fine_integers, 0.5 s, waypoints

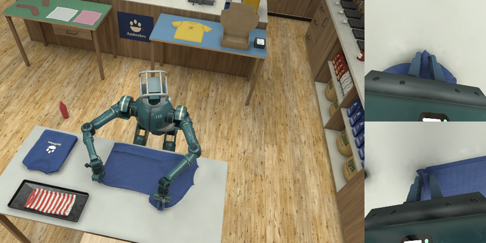R 557 -252 814, 0 0 -100, -100 0 0, 19. L 670 211 817, 42 -1 -91, 1 -100 1, 20. Base. Camera 1457 373 2618, -66 -7 -75, -18 98 7
55742,-25159,81445,-22175,22197,14,1911,66978,21120,81705,30578,243,6662,2005,0,0,0

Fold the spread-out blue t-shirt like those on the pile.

55203,-25256,81247,-22195,22217,-109,1027,66992,20951,81512,30647,215,6666,1019,-15,4,0
